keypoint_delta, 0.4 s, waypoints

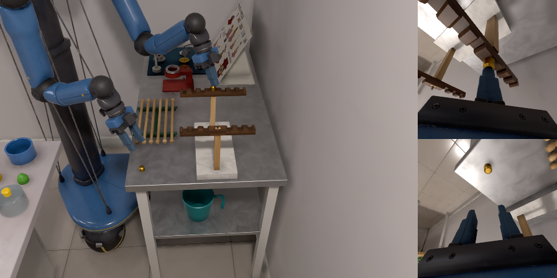R -245 833 906, 41 89 -21, 46 0 89, 42. L 29 731 1136, 33 90 -28, 67 -1 74, 0. Base. Camera 989, 1 67 74, 100 -1 0

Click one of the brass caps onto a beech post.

R500534509491505505490505505 L505487510496503503496502502 B500500500
